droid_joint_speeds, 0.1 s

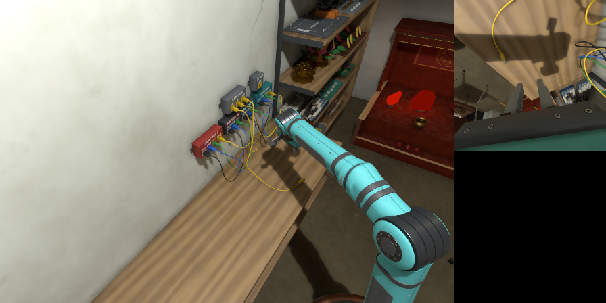R joints 27 5 95 -21 67 79, 648 -386 197, 6 -40 -91, 98 -15 13, 28. Camera 213 449 1037, 52 -51 -68, -73 -68 -6

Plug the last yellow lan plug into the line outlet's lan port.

[-0.18, -0.04, 0.44, -0.78, -0.06, 0.67, 0.75]
